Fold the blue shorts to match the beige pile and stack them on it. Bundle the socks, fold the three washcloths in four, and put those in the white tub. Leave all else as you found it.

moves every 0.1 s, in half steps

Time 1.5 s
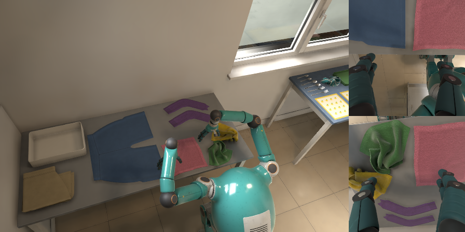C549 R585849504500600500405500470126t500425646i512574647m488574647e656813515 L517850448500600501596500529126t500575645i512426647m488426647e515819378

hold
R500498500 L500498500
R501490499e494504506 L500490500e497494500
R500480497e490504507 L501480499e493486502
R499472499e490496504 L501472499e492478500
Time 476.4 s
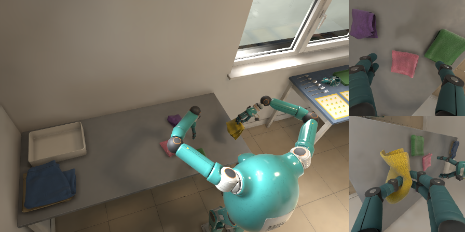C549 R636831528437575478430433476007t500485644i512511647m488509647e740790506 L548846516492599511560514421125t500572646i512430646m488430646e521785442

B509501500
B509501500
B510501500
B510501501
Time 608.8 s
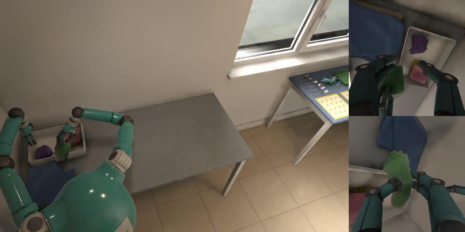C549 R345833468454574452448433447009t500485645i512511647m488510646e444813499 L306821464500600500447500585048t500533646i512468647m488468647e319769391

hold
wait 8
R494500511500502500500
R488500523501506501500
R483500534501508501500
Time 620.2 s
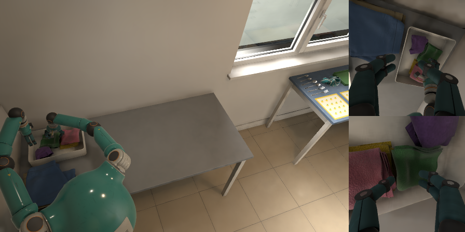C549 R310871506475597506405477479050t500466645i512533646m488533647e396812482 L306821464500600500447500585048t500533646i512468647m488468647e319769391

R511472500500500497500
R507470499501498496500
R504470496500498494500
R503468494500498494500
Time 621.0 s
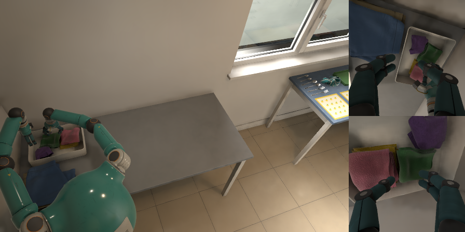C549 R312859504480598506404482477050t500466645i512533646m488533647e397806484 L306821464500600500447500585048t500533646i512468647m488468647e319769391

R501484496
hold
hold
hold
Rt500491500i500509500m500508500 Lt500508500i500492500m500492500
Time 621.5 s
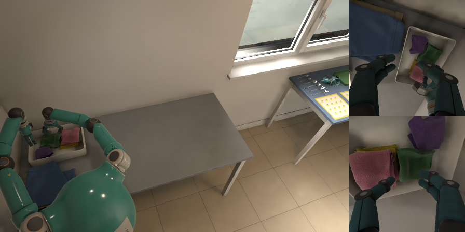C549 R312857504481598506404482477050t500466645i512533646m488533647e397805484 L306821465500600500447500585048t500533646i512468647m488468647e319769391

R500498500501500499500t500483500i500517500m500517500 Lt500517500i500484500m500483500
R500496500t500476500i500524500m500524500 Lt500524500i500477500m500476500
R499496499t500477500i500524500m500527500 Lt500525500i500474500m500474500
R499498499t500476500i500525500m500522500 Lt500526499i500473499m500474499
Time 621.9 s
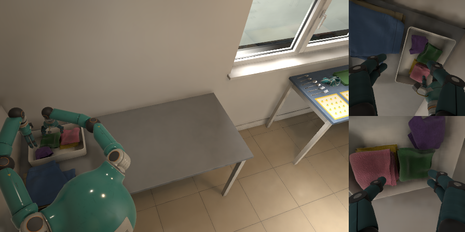C549 R312856504481598506404483476097t500442646i512557647m488557647e396805484 L306821464500600500447500585095t500557646i512445647m488444647e319769391

R500496497500498497500t500485501 Lt500517500i500482499m500485500
R501496499t500492500i500509499m500509499 Lt500508500i500490499m500490499
R500496497t500495499 Lt500505500
R501496499501500499500t500498499i500501500 Lt500502499
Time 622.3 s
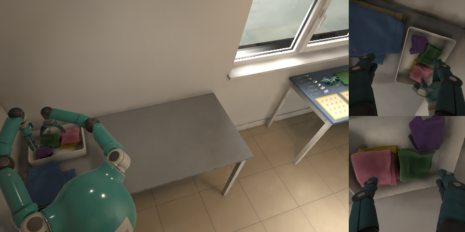C549 R312856503482598506404484476126t500426646i512573647m488573647e396804483 L306821464500600500447500585126t500574646i512426646m488426647e319769391

R500494500
R499494499500500497500
hold
R500496497
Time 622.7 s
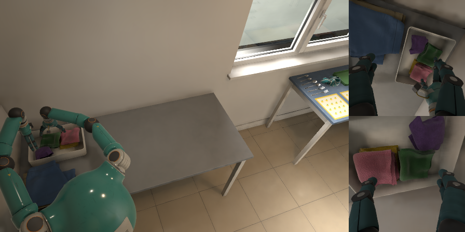C549 R312855503484598507404486475126t500426646i512574647m488574646e395803483 L306821464500600500447500585126t500575645i512426646m488426646e319769391

R501496499501500499500
R500494500
R499496499500500497500
R500496497
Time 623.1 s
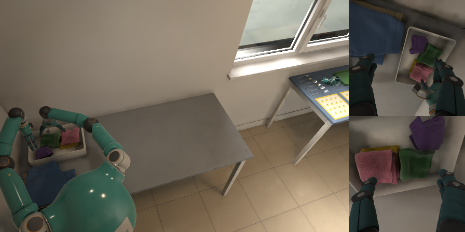C549 R312854503485599507404487475126t500426646i512574647m488574646e394802482 L306821465500600500447500585126t500575645i512426646m488426646e319769391

R500496497
R501496499501500499500
R501496499e496488499
R499496499500500497500e496488499
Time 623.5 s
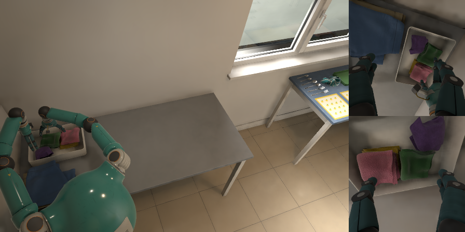C549 R313853502486599508404489475126t500426646i512574647m488574646e394801482 L306821465500600500447500585126t500575645i512426646m488426646e319769391

R500494500e496492499
R500500497
hold
hold
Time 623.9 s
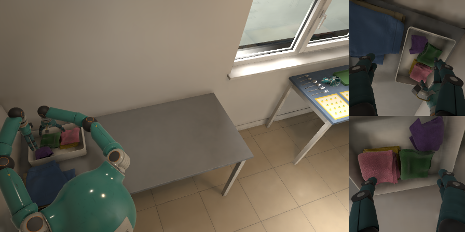C549 R312852502487599508404489475126t500426646i512574647m488574646e393800481 L306821465500600500447500585126t500575645i512426646m488426646e319769391

hold
hold
hold
R511490500500498500500
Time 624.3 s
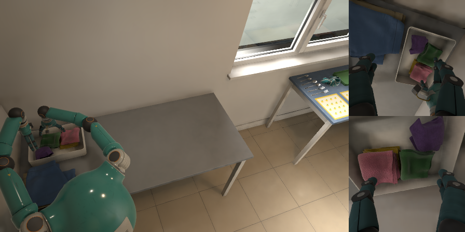C549 R313852502487599507404489475126t500426646i512574647m488574646e393800481 L306821464500600500447500585126t500575645i512426646m488426646e319769391

R524478502499496499500
R537468500499492499500
R545464498497492500500
R555460496496490499500
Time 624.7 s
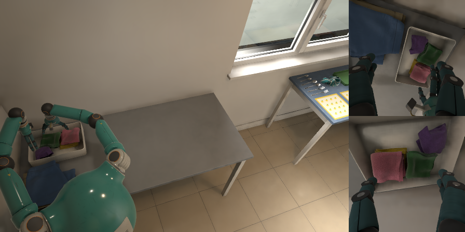C549 R321845502487599506405489470126t500426646i512574647m488574646e401799487 L306821464500600500447500585126t500575645i512426646m488426646e319769391

R562460498494490497500
R568466495496488499500
R571472492497488497500
R574476489496486496500
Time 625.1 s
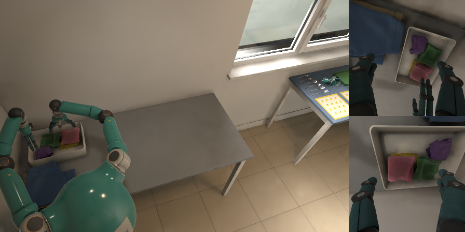C549 R334838501488599503408490463126t500426646i512574647m488574646e414797495 L306821465500600500447500585126t500575645i512426646m488426646e319769391

R574478489496486496500
R572480488497486497500
R574482487497488497500
R574484484497488497500
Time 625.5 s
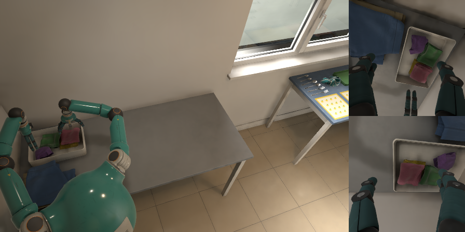C549 R352833498490599500412491453126t500426646i512574647m488574646e429796499 L306821464500600500447500585126t500575645i512426646m488426646e319769391

R574484484496488496500
R575486482497488494500e565484506
R574490481497488497500e568482504
R572492480497488497500
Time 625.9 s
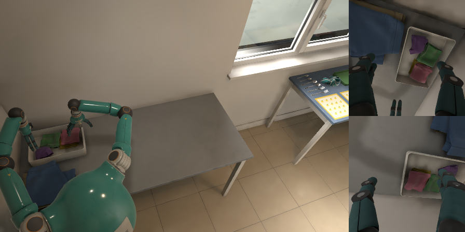C549 R368831494492600498417492445126t500426646i512574647m488574646e444793501 L306821464500600500447500585126t500575645i512426646m488426646e319769391

R572494480497488497500
R568494481497488497500
R560496481497490497500
R548498484497492497500
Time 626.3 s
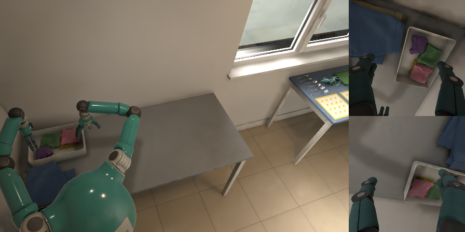C549 R381830490493600496421493439126t500426646i512574647m488574646e457790500 L306821464500600500447500585126t500575645i512426646m488426646e319769391

R535498488
R520498495499498499500
hold
hold
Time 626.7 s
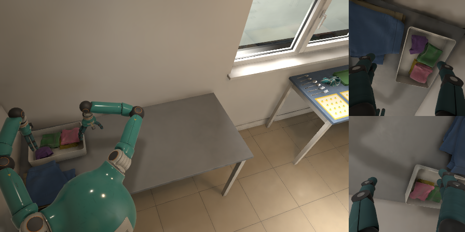C549 R386830489494600495422493437126t500426646i512574647m488574646e462789499 L306821464500600500447500585126t500575645i512426646m488426646e319769391

hold
hold
hold
hold
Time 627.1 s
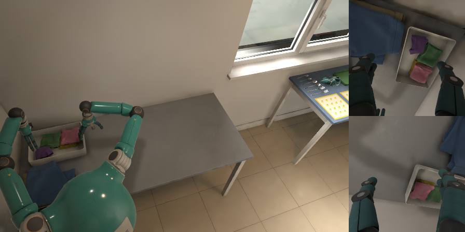C549 R386829489494600495422493438126t500426646i512574647m488574646e462789499 L306821464500600500447500585126t500575645i512426646m488426646e319769391

hold
hold
hold
hold
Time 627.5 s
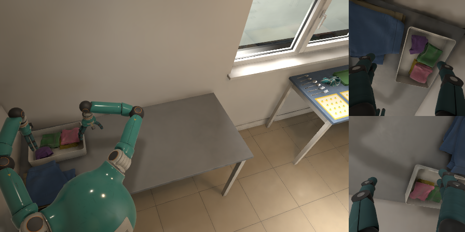C549 R386829489495600495422493438126t500426646i512574647m488574646e462789499 L306821464500600500447500585126t500575645i512426646m488426646e319769391

done
